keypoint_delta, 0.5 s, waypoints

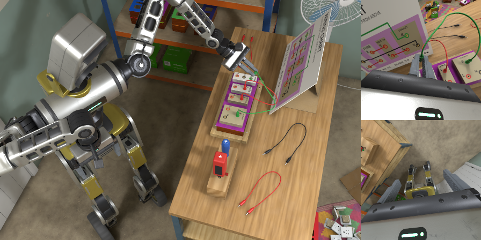R -321 1101 613, 0 100 0, -79 0 -61, 110. L 193 1312 1120, 72 61 -32, -64 41 -65, 10. Base. Camera 1505, -6 82 57, 100 7 0

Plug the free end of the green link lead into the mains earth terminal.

R500500500 L483519529544469545515488545
